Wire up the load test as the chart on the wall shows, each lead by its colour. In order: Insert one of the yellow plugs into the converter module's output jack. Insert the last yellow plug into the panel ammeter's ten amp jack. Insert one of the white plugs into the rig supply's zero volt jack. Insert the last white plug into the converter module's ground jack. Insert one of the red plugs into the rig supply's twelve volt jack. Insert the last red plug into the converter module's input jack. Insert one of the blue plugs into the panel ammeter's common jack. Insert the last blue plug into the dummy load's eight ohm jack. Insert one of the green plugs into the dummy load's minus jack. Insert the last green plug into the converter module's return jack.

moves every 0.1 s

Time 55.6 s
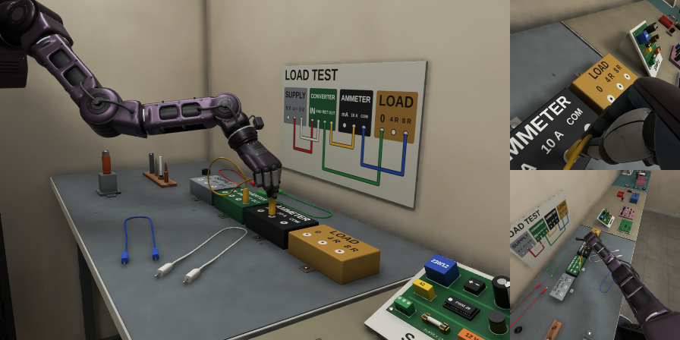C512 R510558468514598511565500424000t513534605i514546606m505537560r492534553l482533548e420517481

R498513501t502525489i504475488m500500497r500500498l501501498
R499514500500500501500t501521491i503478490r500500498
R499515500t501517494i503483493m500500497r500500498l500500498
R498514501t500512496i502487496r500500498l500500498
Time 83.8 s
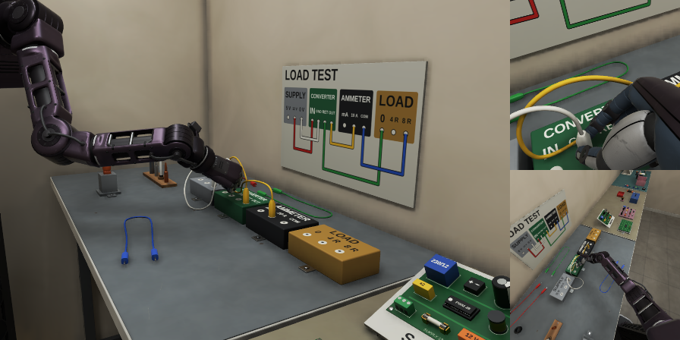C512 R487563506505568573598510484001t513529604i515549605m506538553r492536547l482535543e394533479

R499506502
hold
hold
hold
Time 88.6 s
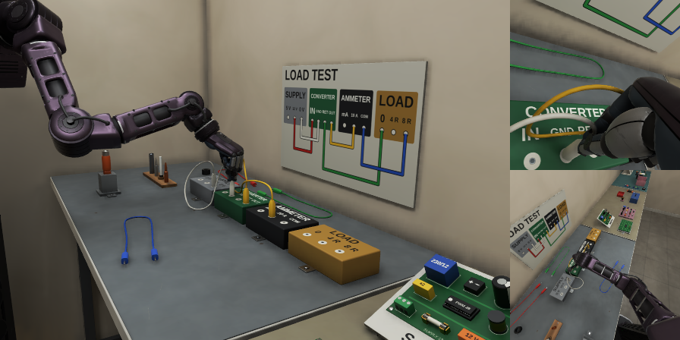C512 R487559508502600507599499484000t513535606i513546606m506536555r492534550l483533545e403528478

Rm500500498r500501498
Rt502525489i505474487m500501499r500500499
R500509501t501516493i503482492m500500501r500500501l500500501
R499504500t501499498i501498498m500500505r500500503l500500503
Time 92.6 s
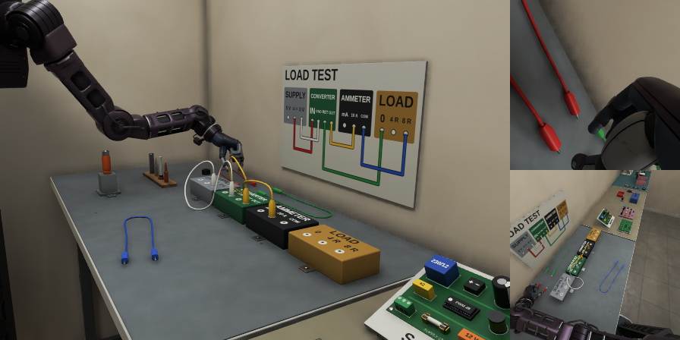C512 R485567574519582446595500532013t513521604i513558605m506536562r492534556l482533550e402529548

R501521501
R501526501
R500524500500499501500
R500517500
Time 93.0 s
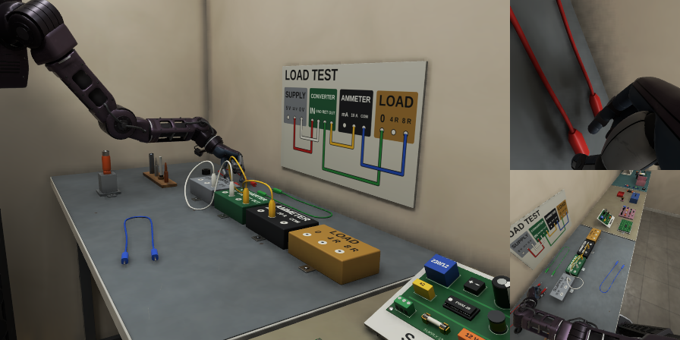C512 R485577575519582446594501533013t513521604i513558605m506536562r492534556l482533550e404529548

R500510500
R499504500
hold
hold
Rt500504500i500496500
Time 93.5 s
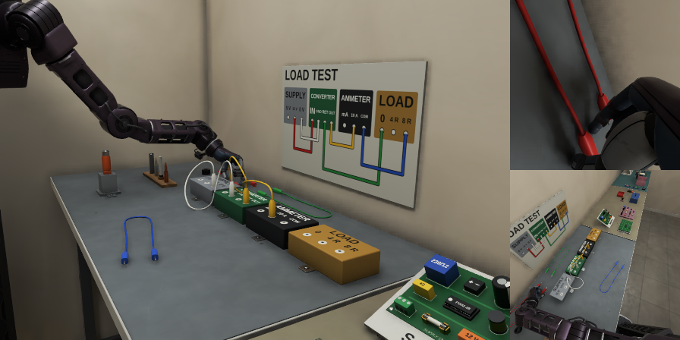C512 R486579575519582446594501534014t513521604i513558605m506536562r492534556l482533550e404528548

hold
Rt500504500i500495500
Rt500504500i501495500
Ri501495500
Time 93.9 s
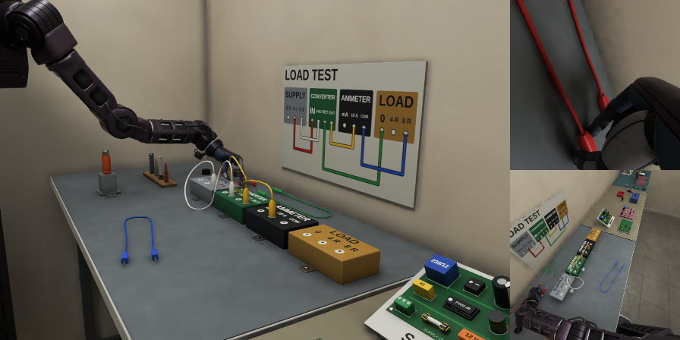C512 R486579575519582446594501534007t513525604i513553606m506536562r492534556l482533550e404528548

Rt500504500i501494500
Rt500504500i501494500
Rt500504500i501493500
Rt500503499i501494498
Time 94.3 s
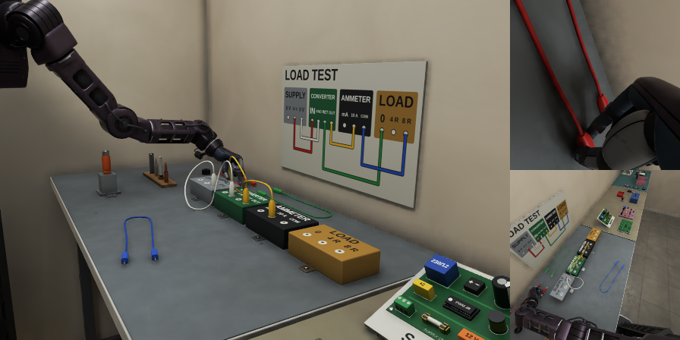C512 R486579575519582446594501534003t513528605i513550607m506536562r492534556l482533550e404528548

Rt501509497i502488495m500500498r499500498l500500498
Rt502515494i503484492m500500497l501500498
Rt502516494r500500497
Rt501516494i502484493m500500497l501501498
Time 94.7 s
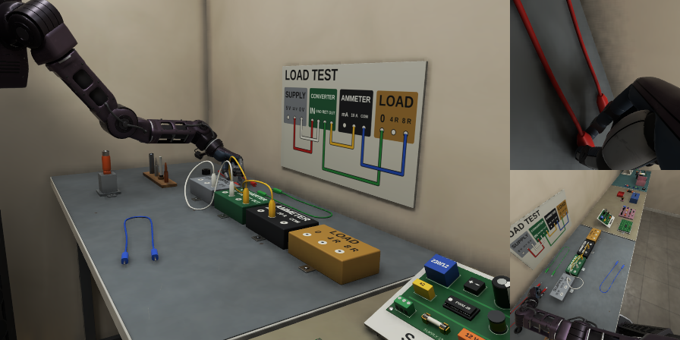C512 R486579575519582446594501534001t513529604i514549605m506537560r491534554l482533548e404528548

Rm500500497r500500498
Rt501513496i502486495r500500498l500500498
Rt501508498i502491497m500500497r500500498l500500498
Rt501507498i501492498r500500498
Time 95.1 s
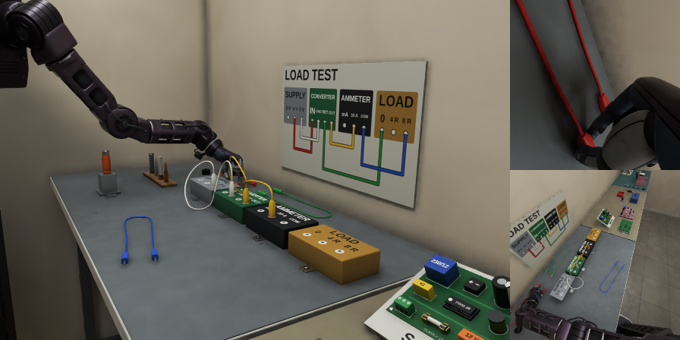C512 R485579575519582446594501534001t513529604i513549605m506537557r492534551l482533546e404528548

Rm500500498r500500498l500501498
R499498500502500497500t502511496i502489496m500501498r500501498
R498494499504500493500t502515495i502486495
R497489498506500488500t502512496i502488496m500501498r500501499l500501499
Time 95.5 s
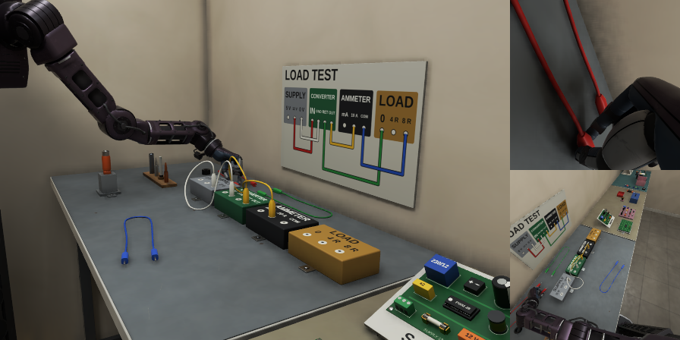C512 R485578575522582448594496534002t513528604i513548606m506538554r492534549l482534544e403530547

R497484498508500484500r500501499
R496481497510500483500
R496480496512501483500t501513496i502487495r499501499e487515476
R496479494514501485500t501512496i502488495e493514469
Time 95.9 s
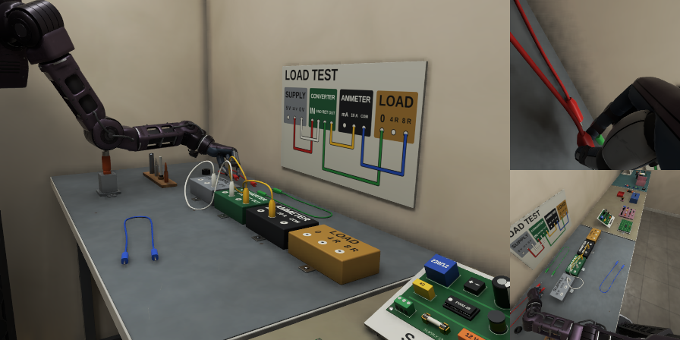C512 R485572574540582459591472531002t513529604i513549606m506538553r492535548l482535543e396536539

R496478492516501488500t502515495i503485494e498512464
R494477490518500492500t502517494i503483493r500501499e500509463
R493476488519499495500t502520493i503481492e497508466
R493476486519499499500t503522491i504479490e493506472
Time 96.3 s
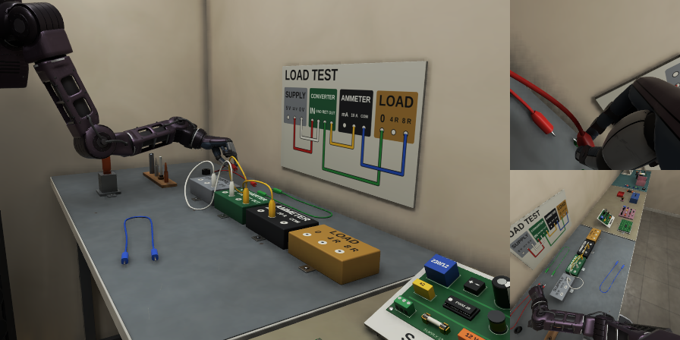C512 R483563571550584479586454521001t513529604i514548606m506538553r491536547l482535543e395540525

R492477485519499502500t502519493i503481492e492505476
R492479483519499506500t502511496i501488495
R492482482518499508500
R493484482517499510500
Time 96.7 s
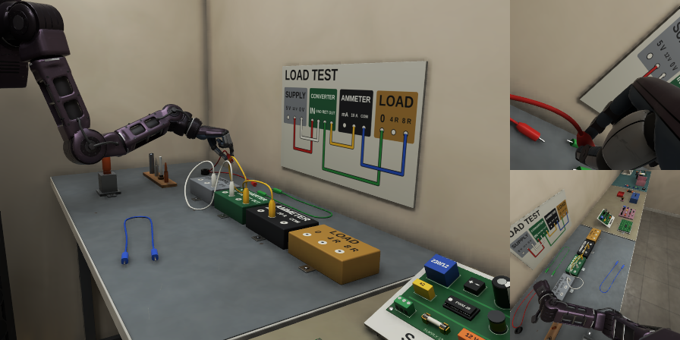C512 R480555565544590503589456511002t513529604i514549606m506538553r491536547l482535543e392542516

R492486482517499511500
R492489482516500512500
R492492482516502512500
R492493482516503511500
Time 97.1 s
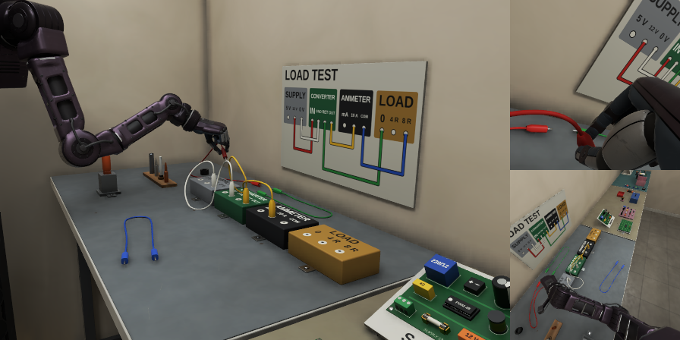C512 R477550558529593524595470502002t513529604i514549605m506538553r491536547l482535543e392542509

R491495481516503511500
R491497481516504510500e496499479
R491499481517505510500e495498474
R491500480518506508500e492497472
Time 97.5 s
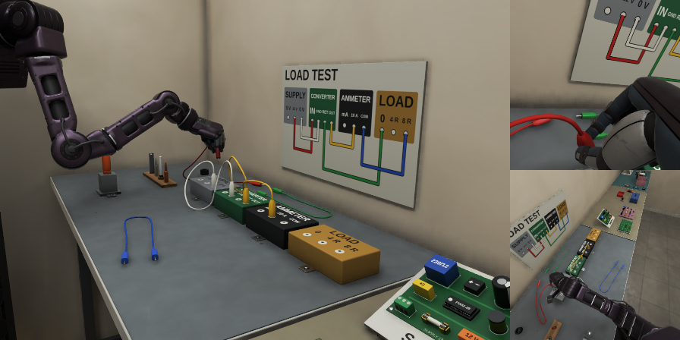C512 R474549551518588544598485491002t513529604i514549605m506538553r491536547l482535543e390542501

R490502481518507506500e488496470
R490505482518508505500e485495468
R490508483518508503500e482493468
R491510485518508501500e478493472
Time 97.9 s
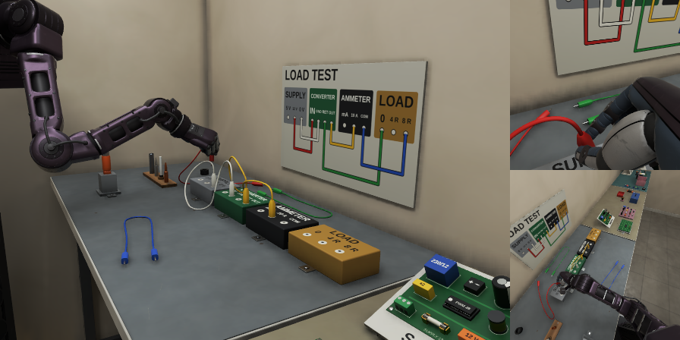C512 R470550544517576563598496478002t513529604i514549605m506538553r491536547l482535543e384540488

R491513486518509499500e475495479
R492516489516508498500
R494519493512506497500
R497515497507503498500
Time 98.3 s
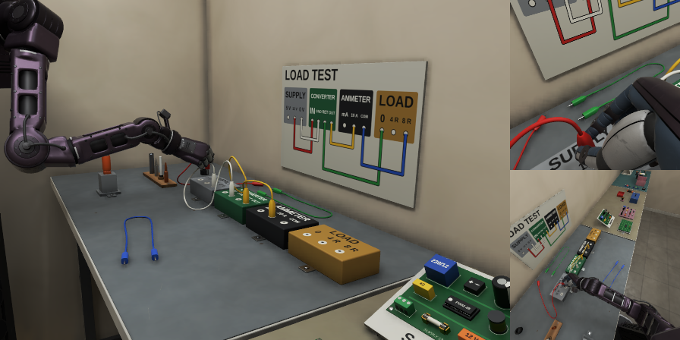C512 R468555540525561575595500469002t513529604i514549605m506538553r491536547l482535543e374539484

Rt501513496i502486495
Rt501515495i502484494
Rt501511497i502487496
hold
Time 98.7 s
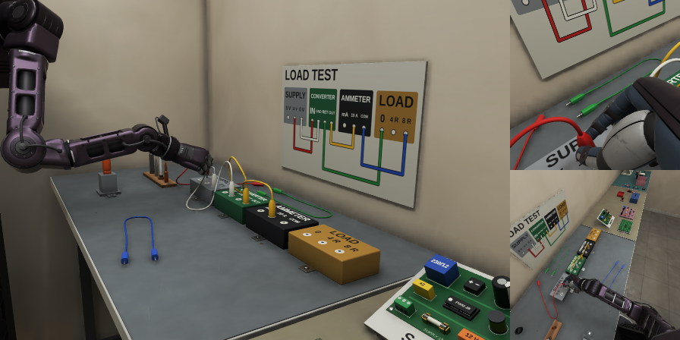C512 R467557539527558577594500467002t512529604i513548606m506538552r491536547l482535543e372539484

hold
Rt501513496i502487495
R500502501501500500500
R500507500504500501500
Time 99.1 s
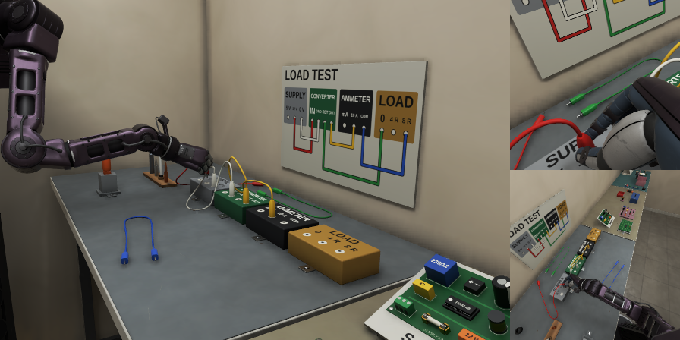C512 R467558539527557577594500467002t512528605i513548606m506538552r491536547l482535543e373539484

R500511499506500501500
R500508499505500501500t502514496i502486495
R500504500t502517494i503483493
Rt503519493i504481492
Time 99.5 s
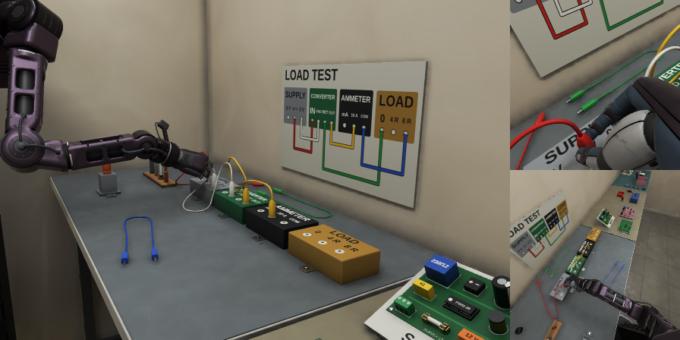C512 R467560539526553581594503467002t512528605i513548606m506538552r491536547l482535543e372539483

Rt503522491i504478490
Rt504524490i505475488
R500501501500500502500t504526489i505474487
R500501502501500503500
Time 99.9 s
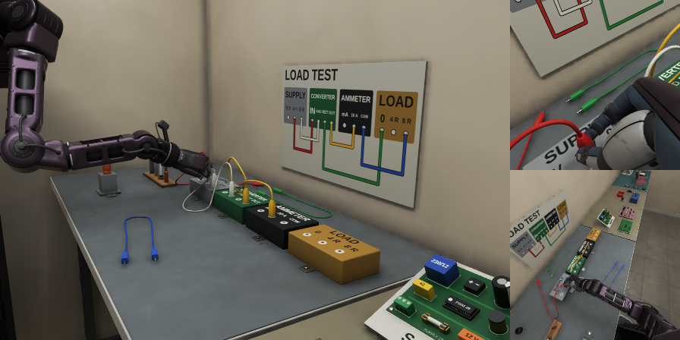C512 R467560539526553581594503467001t512529604i514547606m506538552r491536547l482535543e372539483

R500502502501500503500
R500503502
R500504501
R500505501
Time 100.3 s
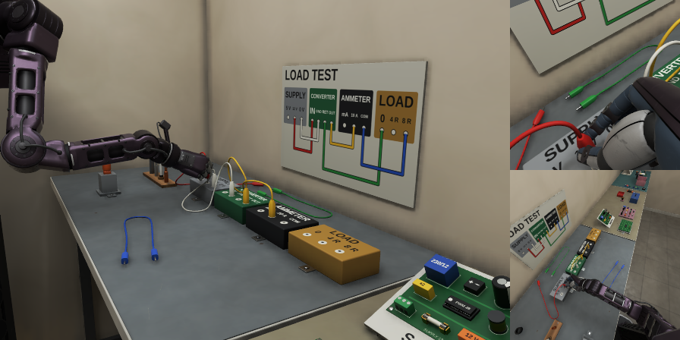C512 R467561539525553581594507467001t511529605i514547606m506538552r491536547l482535543e373539483

R500506501
R500507501
R501507501
R501508501
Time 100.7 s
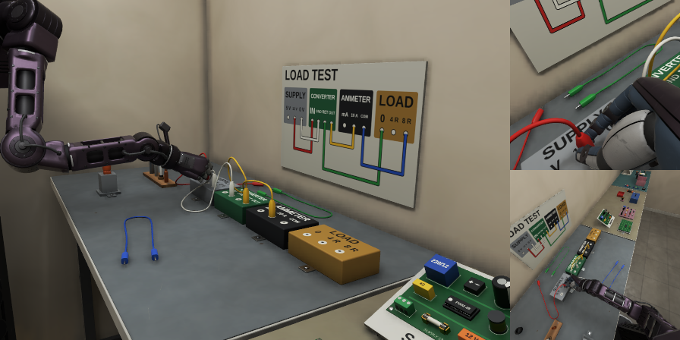C512 R467562539525553581594506467001t512529605i514547606m506537552r491536547l482535543e373539483

R500508501
hold
hold
hold
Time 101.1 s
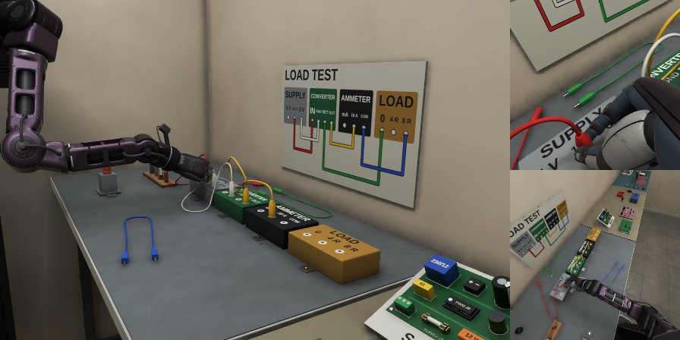C512 R467563539525553581594506467001t513528605i514547606m506537552r491536547l482535543e373539483

Rt503527488
R500502502t503524490i504477489m500500501r500500501
R500501502499499501500t501513495i501489495m500499504r500499504l500500501
R501498502495499502500t500501499i499502499m500499508r500498506l500499504
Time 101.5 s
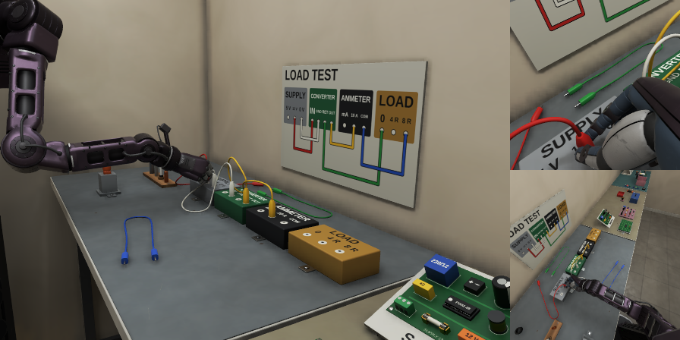C512 R467563539525553581594506467001t513528605i513548606m506537553r492536548l482535543e373539483

R501496502491498503500t500497500i499505500m499500509r500498506l501498506
R501494503486496504500i499505500m499501508r500499504
R502492503483495504500i500504500l500499503
R502491503481494504500m500502505r500500502e526492489
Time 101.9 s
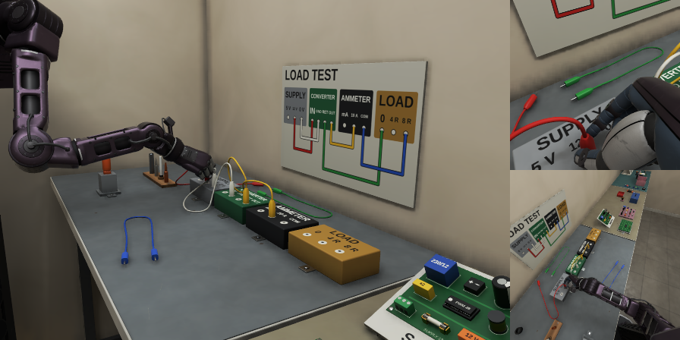C512 R467562540518570570595506470006t512526605i513553605m505536561r492534554l482533549e377539483

R502491502481494503500i500501500m500502504e531488484
R501491502480494503500i500499500m500502504e531487486
R501492502480494503500
R501493503480494503500
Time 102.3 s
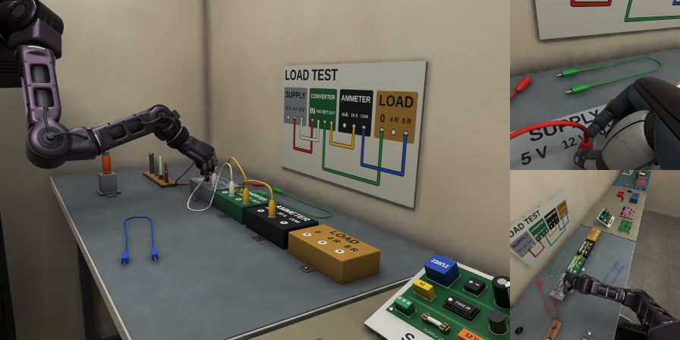C512 R468560540510584553597503476007t512526605i513553606m505537564r492534556l482533550e388535479

R501493504480494502500m499501501
R500494504480494502500m499501500
R500495504481494502500m500500499
R500495503484495502500m500500498e532483496
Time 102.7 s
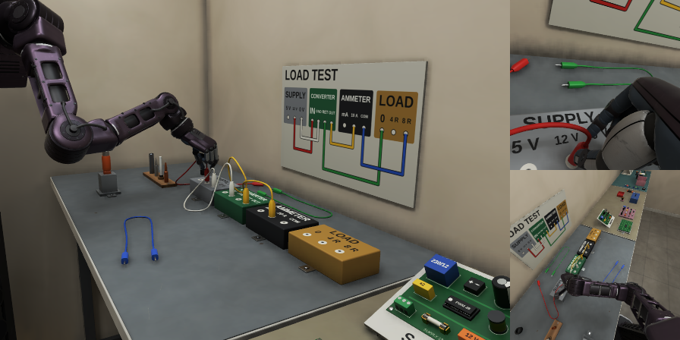C512 R468558540504596526599500484007t512526605i513553605m505538565r492534556l482533550e399532480

R500495503487496501500e547462479
R499498501492497501500m500499499e539463479
Rm500499499
hold
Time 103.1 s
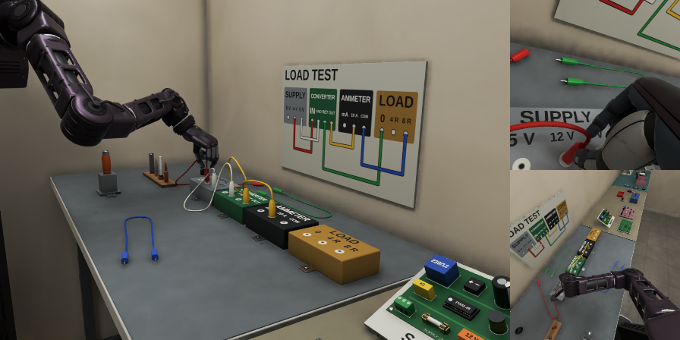C512 R468557540502599517599500487007t512526605i513553605m505537563r492534556l482533550e412520475

hold
hold
R499500502e504496498
Rt500506500i500495500e505494497
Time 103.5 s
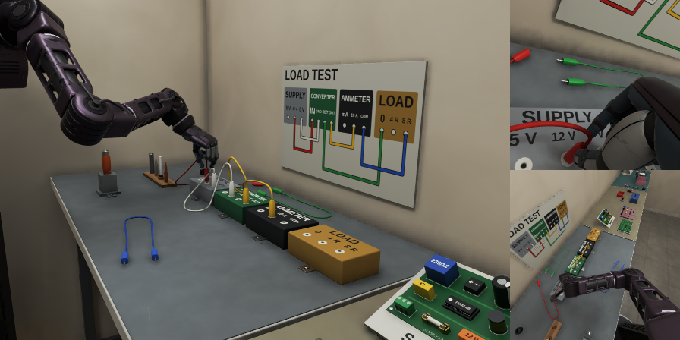C512 R468557540502598517599500487007t512526605i513553605m505537563r492534556l482533550e412520475

R498500501
R498500501t500506500i500494500
Rt500505500i501494500
Rt500505500i501494500
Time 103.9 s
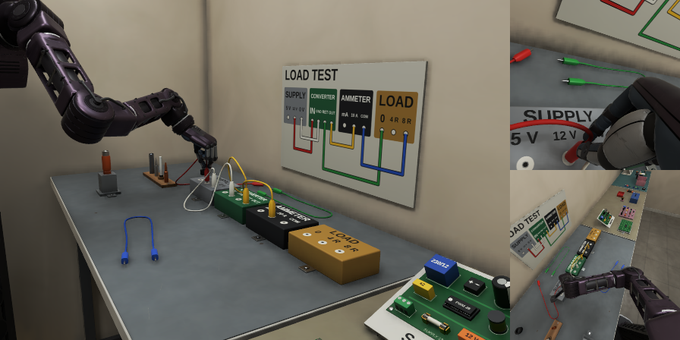C512 R467557540502598517599500487000t513532605i513547606m505537563r492534556l482533550e413519474

Rt500506500i501494499
Rt500507499i501493498
Rt500508499i501494498
Rt501512496i502488496m500500499r500500499
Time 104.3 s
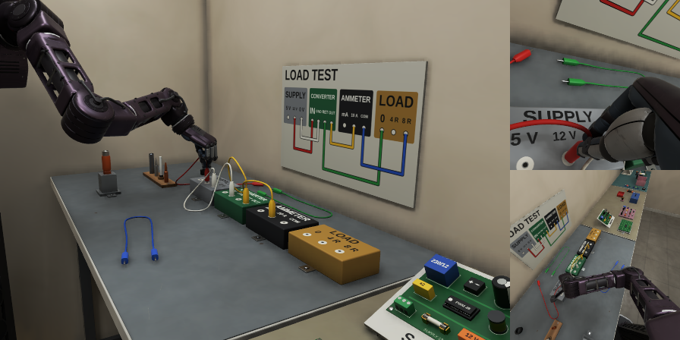C512 R467557540502598517599500487000t513534606i514546606m505537563r492534556l482533550e413519474

Rt502520492i504480492m500500497r500500497l501500498
Rt502527489i505473487
R500504501m500500497
R499507500m500500497r500500498l501500498
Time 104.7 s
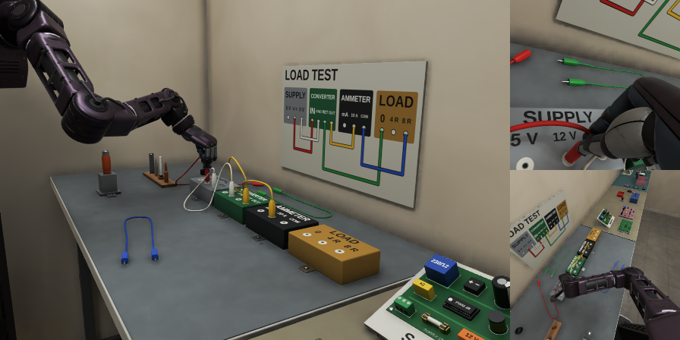C512 R468557540503598517599500488000t513535606i513546606m505537560r492534553l482533548e413519474

R499510500r500500498
R499513500m500500497r500500498l500500498
R499516501r500500498l500500498
R499518500m500500498r500500498
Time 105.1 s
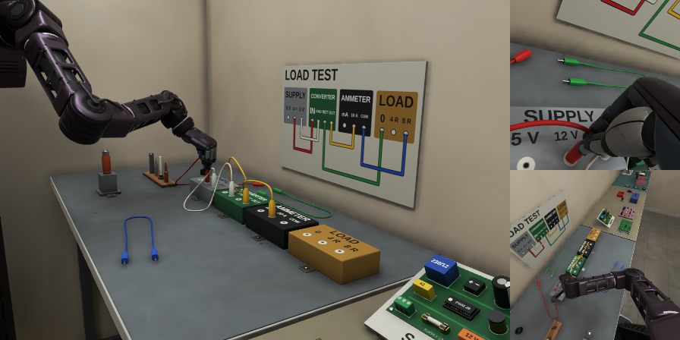C512 R468559541504598518599499488000t513536606i514546606m505537556r492534551l482533546e412520474

R499517500t502525489i505473487m501500498r500500498l500501498
Rl500500499
R500509501t501516493i503481492m500500501r500501500l500500501
R500505500t500499498i500498498m500500505r500500502l500500503e502498498
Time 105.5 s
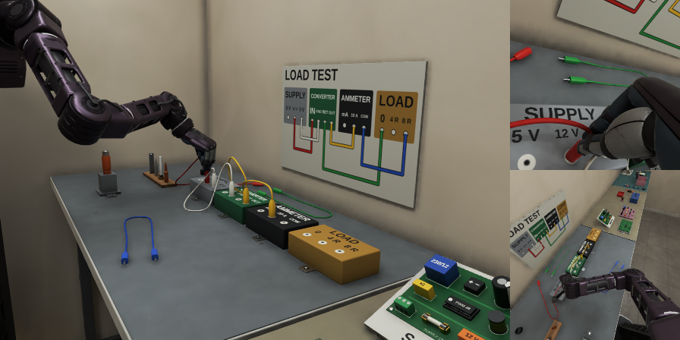C512 R467559540503598518599499488000t514535606i514546606m505537555r492534549l482533545e412520475

R500501501t499487499i498510499m500499506r500500505l500499503e505494497
R499498501t499486499i498512499m500500506l500500505e506492496
R499496501t499485499i498513499m500499503r500500503e504494498
Rt500494500i500505500m500500502r500500502l500500501e502496499
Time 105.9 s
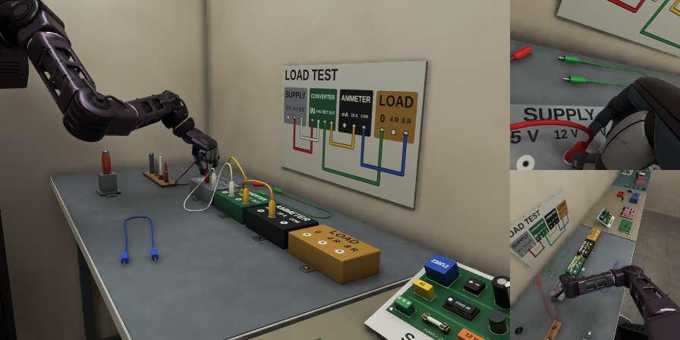C512 R468559540502599517599500487014t512521604i512558605m506536562r492534554l482533550e414518473

Rl500500501
Rt500501500
Ri500499500
Rt500501500
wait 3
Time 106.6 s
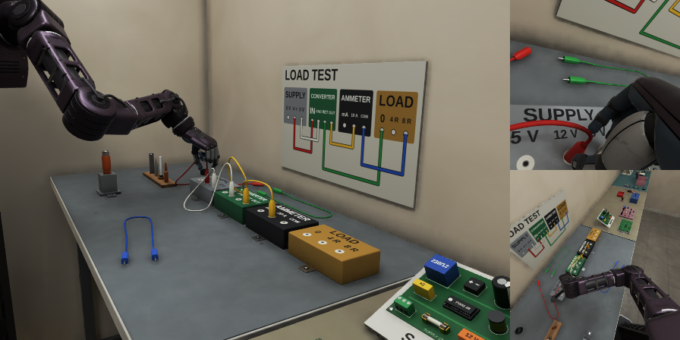C512 R467559540502598517599500487013t513521604i513558605m506536563r492534555l482533550e414517473

R500493501501500495500
R500487502502500491500
R503479506502498487500
R507474511500496487500
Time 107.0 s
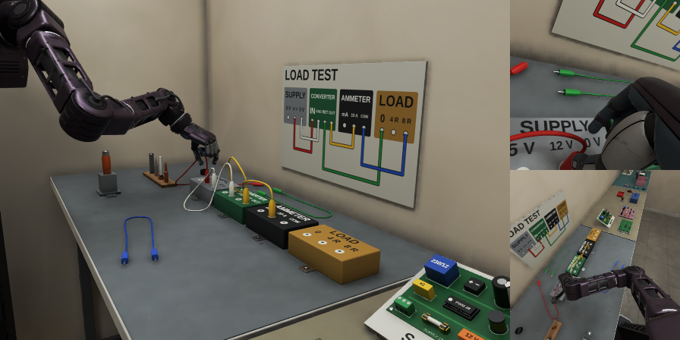C512 R468554541512597519599490488013t513521604i513558605m506536563r492534555l482533550e413518472

R512476516494492490500
R515482519489489495500e530482512
R516488521486487498500e535477516
R516491521485487500500e534475519
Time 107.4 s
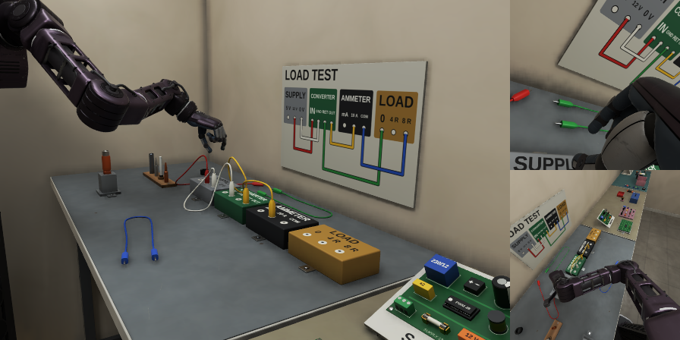C512 R473546547520597512598480501013t513521604i513558605m506536563r492534555l482533550e422512477

R516493521485487501500e534470520
R515495521485487502500e535463521
R515498521486487501500e533461523
R515500520486487501500e527465525
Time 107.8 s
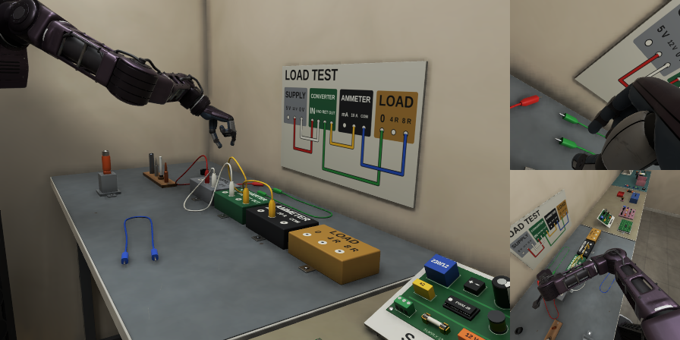C512 R481544556518598493595484525013t513521604i513558605m506536563r492534555l482533550e436498486

R516501519486487500500e518479525
R516502518487487500500
R515505518488486499500
R514507519487485499500
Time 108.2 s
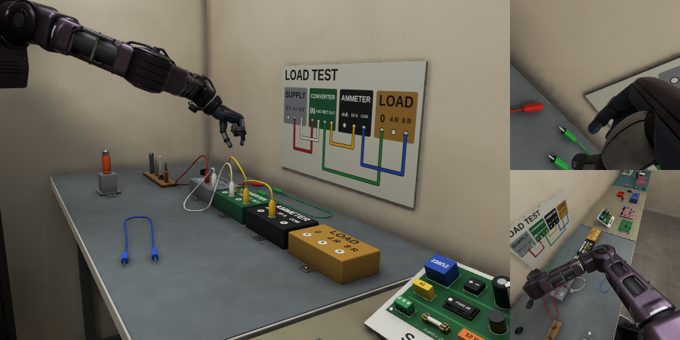C512 R488545562521595478589491545013t513521604i513558605m506536563r492534555l482533550e441495496

R513508519488485498500
R513510519488485497500
R513512518489485495500
R512513517490484494500
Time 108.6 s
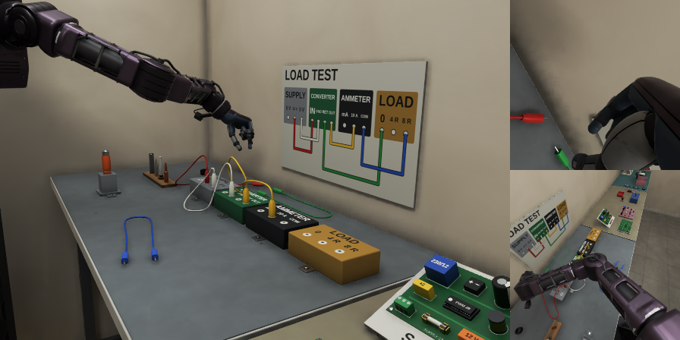C512 R493549569529590468579497561013t513521604i513558605m506536563r492534555l482533550e440500506

R511516516491484494500
R510519514491484493500
R508523512492484492500
R506526510493485492500
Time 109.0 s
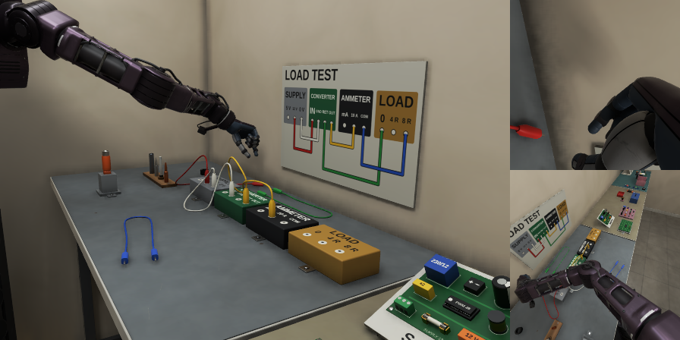C512 R499557575546581464561500579013t513521604i513558605m506536563r492534555l482533550e438505512

R504527507494487492500
R502524504496490493500
R499515501498494496500
R498506500
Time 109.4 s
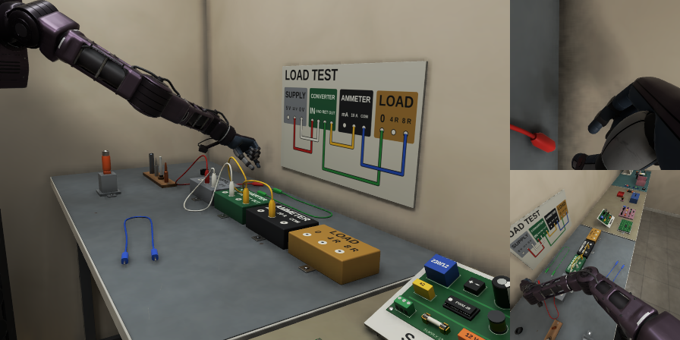C512 R501566578558575467549500587013t513521604i513558605m506536563r492534555l482533550e436509515

hold
hold
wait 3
R499498499
hold
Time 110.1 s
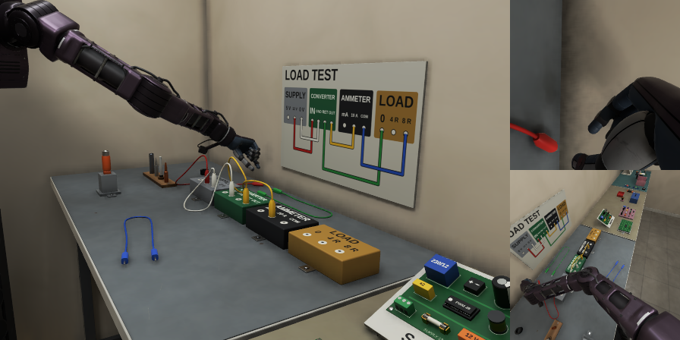C512 R501566577558575467549500587013t513521604i513558605m506536563r492534555l482533550e436509515

hold
hold
R498487500500498500500
R497476500500495500500
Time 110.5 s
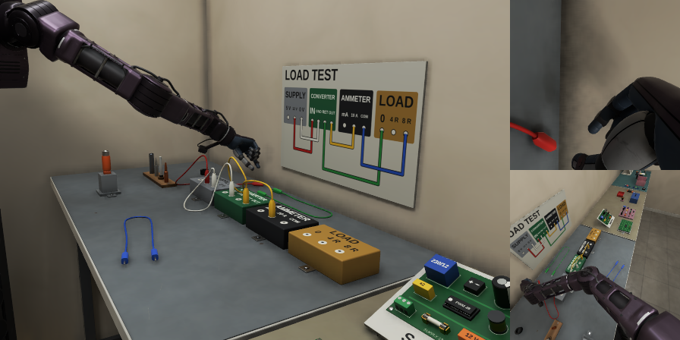C512 R500565577558575468548500587013t513521604i513558605m506536563r492534555l482533550e436509514

R497472498500490501500
R497479496501486502500
R499494495501483503500
R501509495501483503500
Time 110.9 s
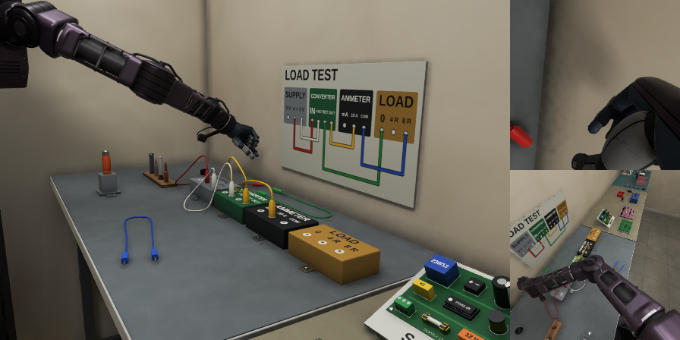C512 R500557577561576479532500595013t513521604i513558605m506536563r492534555l482533550e440500506

R502520495501486502500
R501523497501489501500
R499517498
hold
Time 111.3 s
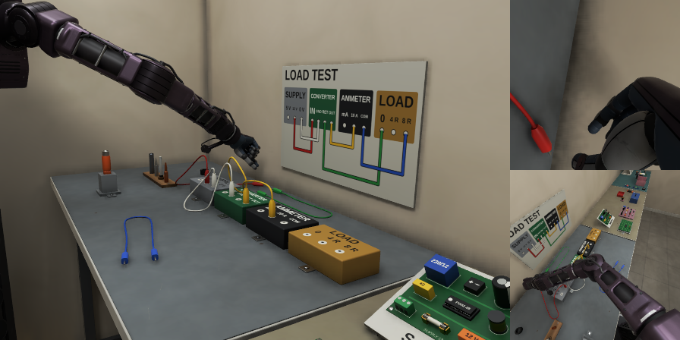C512 R501565575562577489517500599013t513521604i513558605m506536563r492534555l482533550e440501505

hold
R499499500500500500500
hold
hold
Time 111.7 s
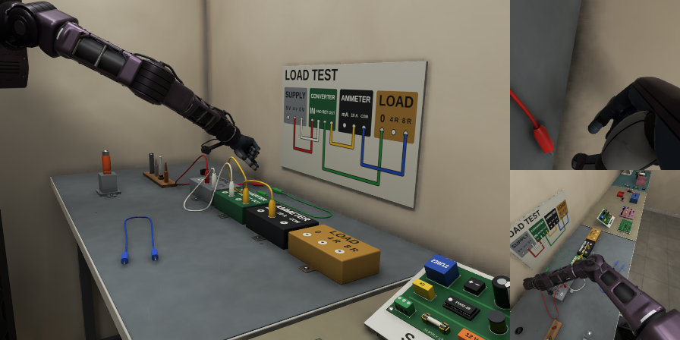C512 R501565575562578490517500599013t513521604i513558605m506536563r492534555l482533550e440501505

R500511501
R501523501
R500528501
R500526500
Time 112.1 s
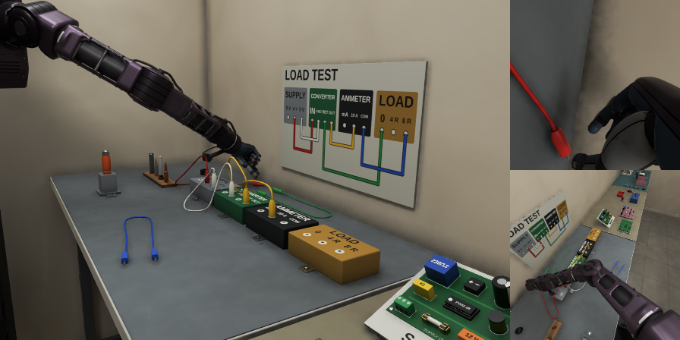C512 R502573576562578489517500599013t513521604i513558605m506536563r492534555l482533550e438506509

R499518500
R499511500
R499505499
hold
